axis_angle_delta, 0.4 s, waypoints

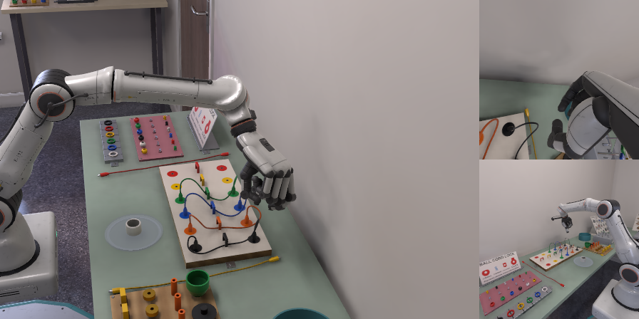R 710 -231 161, -21 -23 -95, 70 -71 2, 8, tips 25 45 154, 25 88 157, 9 61 105, -14 57 94, -31 55 85. Base. Camera 313 -1278 1002, 25 81 -53, 96 -28 4

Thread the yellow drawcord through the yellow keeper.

position: 1.4 -2.0 -0.9; rotation: 0.26 -0.35 -0.90 26.4; gripper: 0.8; thumb: 0.0 0.0 0.0; index: 0.0 0.0 0.0; middle: 0.0 0.0 0.0; little: 0.0 0.0 0.0
base: 0.0 0.0 0.0
